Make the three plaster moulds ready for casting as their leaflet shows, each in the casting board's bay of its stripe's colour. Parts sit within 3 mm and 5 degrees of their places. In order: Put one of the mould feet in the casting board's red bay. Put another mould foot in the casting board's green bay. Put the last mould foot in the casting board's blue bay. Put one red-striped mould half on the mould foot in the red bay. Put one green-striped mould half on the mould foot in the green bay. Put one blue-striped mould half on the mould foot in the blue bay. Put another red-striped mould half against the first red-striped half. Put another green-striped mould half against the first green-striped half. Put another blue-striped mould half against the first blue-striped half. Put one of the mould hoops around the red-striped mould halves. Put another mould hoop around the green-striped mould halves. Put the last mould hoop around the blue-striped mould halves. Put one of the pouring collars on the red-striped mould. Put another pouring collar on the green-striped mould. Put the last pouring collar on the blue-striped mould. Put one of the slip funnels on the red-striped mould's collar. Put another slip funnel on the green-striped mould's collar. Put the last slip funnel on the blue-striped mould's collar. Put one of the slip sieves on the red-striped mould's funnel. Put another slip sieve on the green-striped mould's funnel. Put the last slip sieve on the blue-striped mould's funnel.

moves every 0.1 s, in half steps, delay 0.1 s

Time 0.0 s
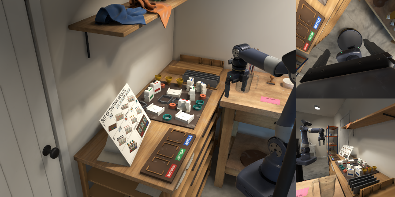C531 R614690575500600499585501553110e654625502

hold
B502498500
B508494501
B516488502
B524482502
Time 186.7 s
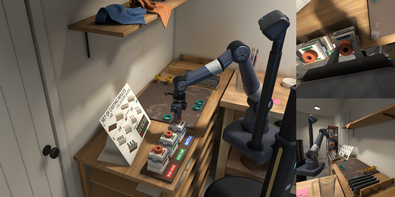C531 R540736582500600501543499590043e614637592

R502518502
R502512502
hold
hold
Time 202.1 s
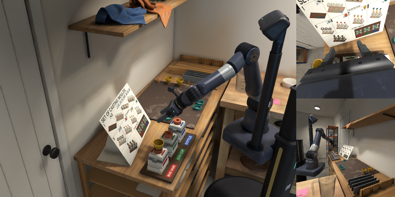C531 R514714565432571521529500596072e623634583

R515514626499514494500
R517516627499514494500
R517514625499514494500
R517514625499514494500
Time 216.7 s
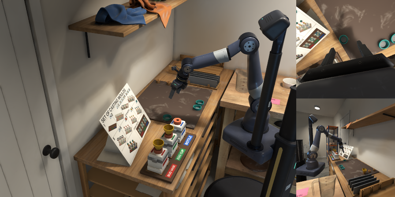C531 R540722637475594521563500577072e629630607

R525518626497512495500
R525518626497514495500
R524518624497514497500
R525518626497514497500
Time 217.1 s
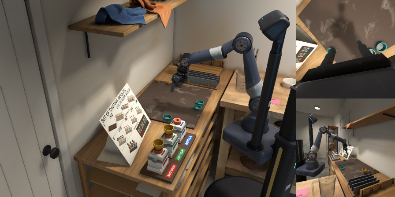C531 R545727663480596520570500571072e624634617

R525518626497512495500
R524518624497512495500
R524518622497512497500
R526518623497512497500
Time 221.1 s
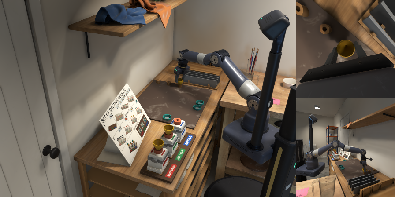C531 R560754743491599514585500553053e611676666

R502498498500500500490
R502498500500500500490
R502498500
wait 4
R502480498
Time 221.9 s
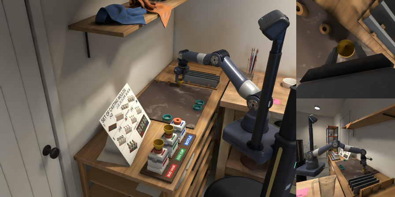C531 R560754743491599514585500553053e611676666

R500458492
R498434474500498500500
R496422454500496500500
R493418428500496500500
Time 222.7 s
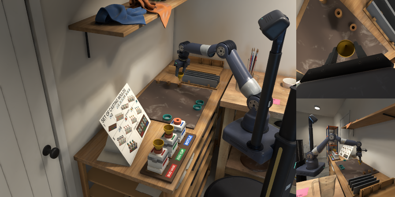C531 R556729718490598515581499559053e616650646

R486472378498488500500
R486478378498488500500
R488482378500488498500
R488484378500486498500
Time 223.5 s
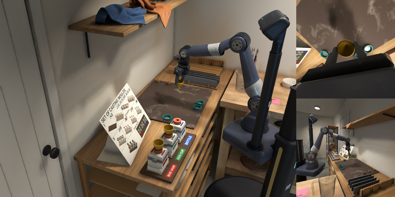C531 R550721666488598513567499574053e626633617

R488488376498484500500
R486486378498486500500
R486488376498486500500
R486488378498486500500
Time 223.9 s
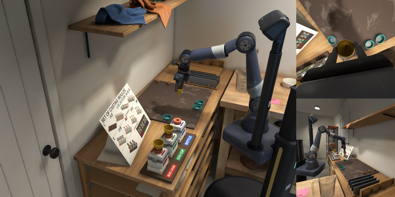C531 R546719639486598512559499581053e630630608

R488488378500486500500
R488488378500486500500
R486490376498488500500
R487494380498490500500
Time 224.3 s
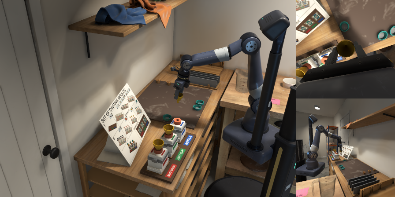C531 R543717612485598511550498587053e630630600

R488498386498490500500
R489500400498490500500
R491504418
R494510444498496500500
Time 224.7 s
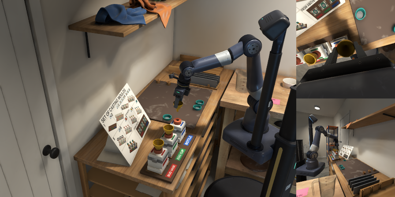C531 R540716589485598509544498590053e627631594

R497512466
R499508484
hold
hold
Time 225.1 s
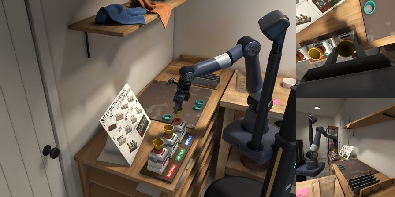C531 R539719582485598508543499590053e626632593

hold
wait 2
R503498503
hold
hold
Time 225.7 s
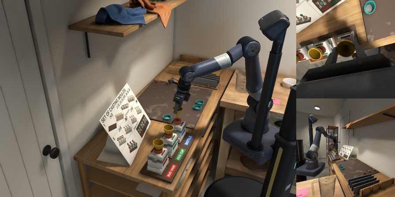C531 R539719583485598508543499590053e626632593

R500500502
hold
R502500502
R504508499500500498500
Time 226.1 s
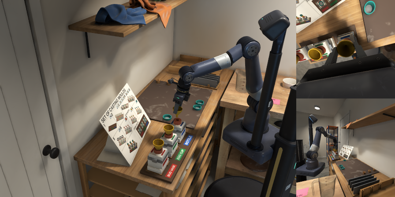C531 R539719583485598508543499590053e626632593

R506516499
R504518499
R504514501
R502512502
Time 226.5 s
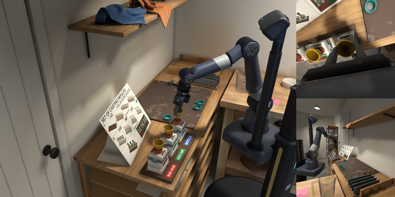C531 R540722582486599508543499590053e625632593

R502514502
R502522502
R502526500
R500522500
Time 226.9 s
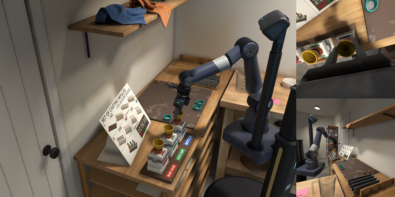C531 R540727582486599508543499590053e623633592

R502512502
R502504502498500500500
hold
hold
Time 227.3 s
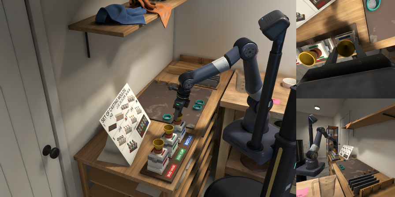C531 R540729582485599507543500590053e622633592

R502500502500500500519
hold
hold
hold
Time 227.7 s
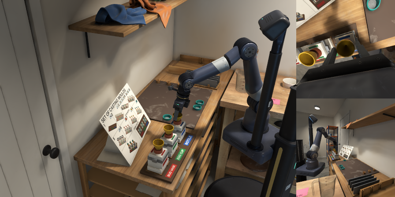C531 R540729582486599507543499590071e622633592

hold
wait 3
R502482500
R501462504
R496440521
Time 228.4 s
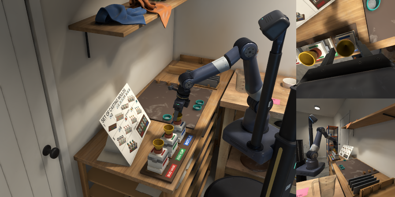C531 R540726582486599507543499590072e624632593

R493436544
R484464577500502500500
R477504603500504500500
R475532612500504500500
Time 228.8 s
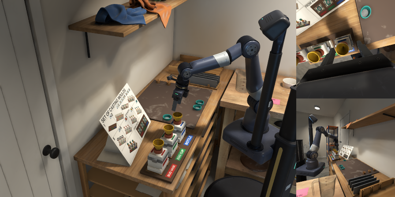C531 R537717595485599507543500590072e624632598

R476544609500504502500
R478560605502504502500
R480572596
R485584581500502502500
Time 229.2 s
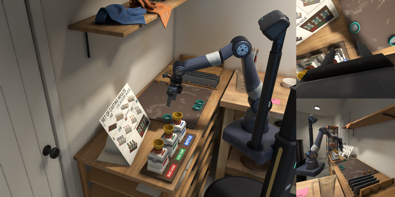C531 R532728618485599508546500589072e615636605

R489590562500502502500
R492586541
R497576523
R500556510
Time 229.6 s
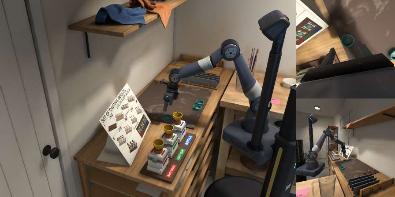C531 R529749630485599508547500588072e606643611

R503538503
R502518500
hold
hold
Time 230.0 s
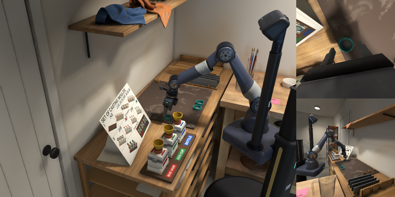C531 R529754630485599508547500588072e603645611

hold
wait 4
R502512500500500500503
R502528502
R500534502
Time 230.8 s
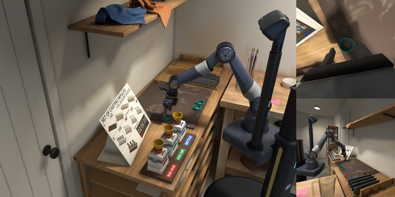C531 R529756630485599508547500588075e602646611

R502530502
R502520502
R502512502
R502504500
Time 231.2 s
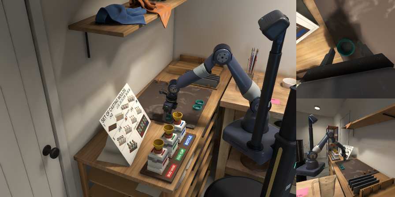C531 R529762631485599508547500588075e599648612

hold
hold
hold
R502498500500500500460
R502498500500500500460
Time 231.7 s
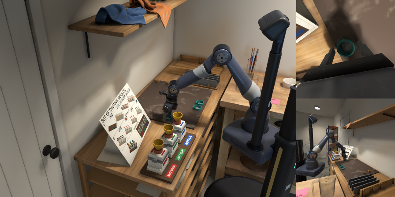C531 R529762630485599508547500588073e599648612

R502498502500500500460
R502498502500500500460
R502498500500500500460
R502498500500500500490
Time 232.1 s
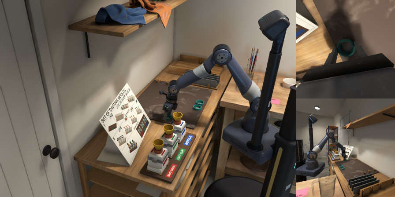C531 R529762631485599508547500588054e599648612

R502498500500500502490
R502498502500500502490
R502498500500500500500
hold
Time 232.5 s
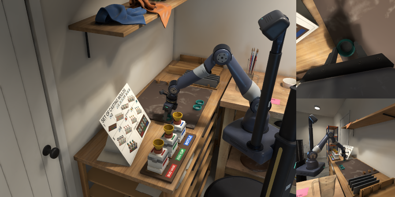C531 R529762631485598508547500588054e599648612

hold
hold
hold
R502482500
R501460494
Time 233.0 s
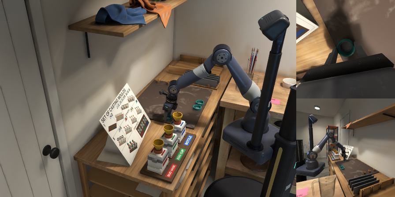C531 R529761630485599508547500588054e600648612

R500434480500498500500
R496416464500496500500
R493408440500494500500
R489412421500490500500
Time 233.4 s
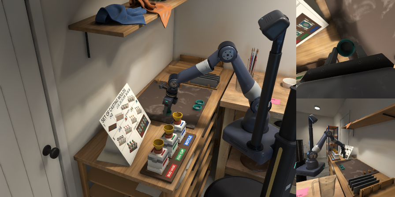C531 R528745622484598508544500590054e607642607

R488422406500488500500
R486432399500486500500
R485440393498484498500
R484446389498482498500
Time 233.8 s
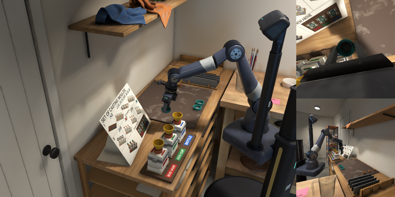C531 R524730601484599507535499594054e611639598

R485452384500482500500
R485456384500480500500
R484460385498478500500
R483462383498476500500
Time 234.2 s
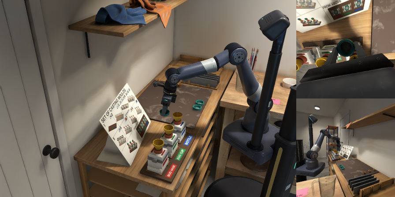C531 R519719573483599504518500598054e610640589

R485464383500476500500
R485468383500478500500
R485472381498480500500
R483476383498482500500
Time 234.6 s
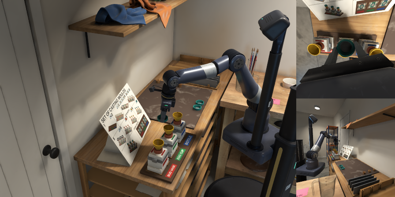C531 R515712547483599501502500600054e605646579

R483484381500484500500
R486498388500486500500
R488516406498488500500
R492528432498492500500
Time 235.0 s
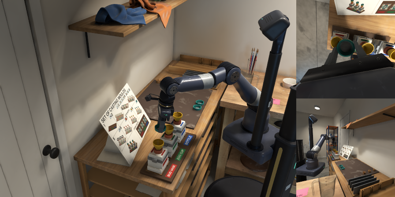C531 R512713525484599499492499600054e597659566

R496534462
R499530484
R500516498
hold
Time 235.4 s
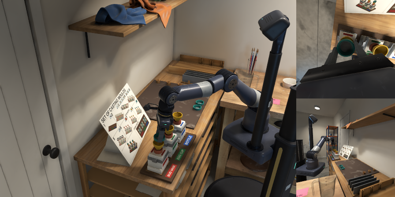C531 R511719521484599499491500600054e595663563

R502500502
hold
R500500502
R497504505500500502500
R495512505
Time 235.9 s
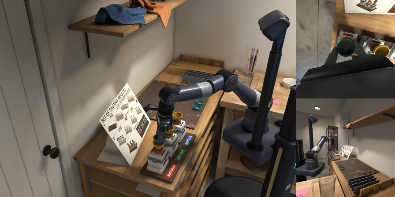C531 R511719521483599499491499600054e595663563

R497512505500500502500
R500514502
R502516502
R502518502
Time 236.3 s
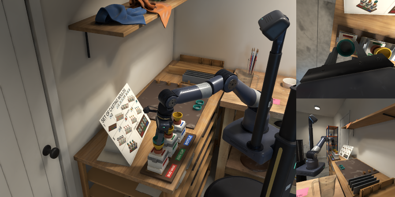C531 R510723521483598499491499600054e595663563

R502512502
hold
hold
R502502502500500500520
hold
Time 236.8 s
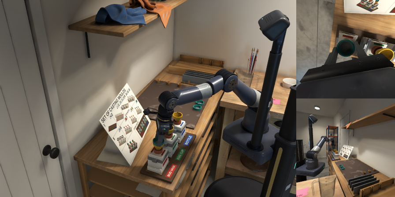C531 R510724521482598499492499600054e595663563

hold
hold
hold
hold
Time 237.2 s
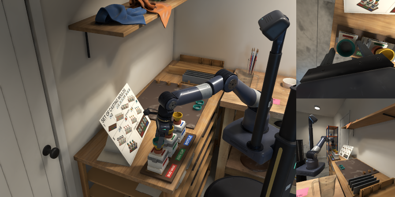C531 R510725521482598499491499600074e595663563

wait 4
R500498502
hold
hold
hold
R503478503
R503454503
R506426511500502500500
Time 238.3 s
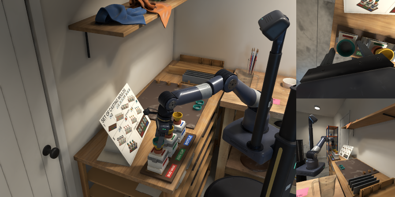C531 R510721522482598499491499600074e595663563

R514410526500504500500
R529416559500510498500
R546436590500518498500
R556466611499524496500
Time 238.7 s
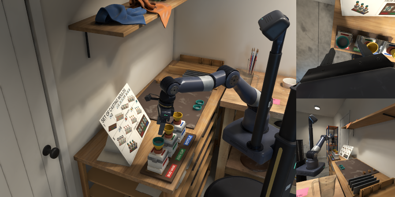C531 R514705530483599500497499600074e602651570

R560492616499528496500
R558512616501530496500
R560520618501532496500
R560528618499534494500
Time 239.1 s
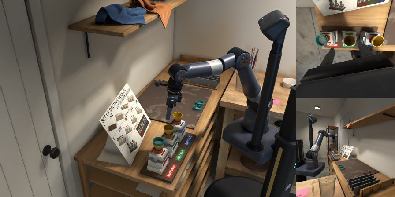C531 R527704555486599503518499598074e616637584

R559532614499534494500
R559534614499536496500
R557534613499538496500
R557536613499538494500
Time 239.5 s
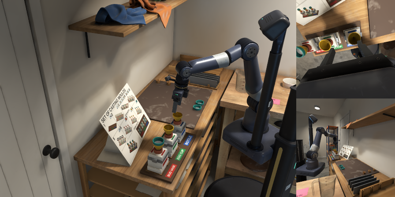C531 R540711580490599505544500590074e627631594

R559536614497538495500
R559536614497538497500
R559534612497538497500
R559536612497536497500
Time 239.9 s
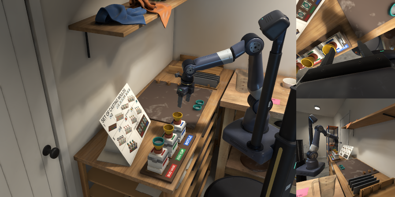C531 R553720604495600504568500574074e634628601

R559538612497536497500
R557538613497534497500
R556542611499532496500
R556548611499528496500
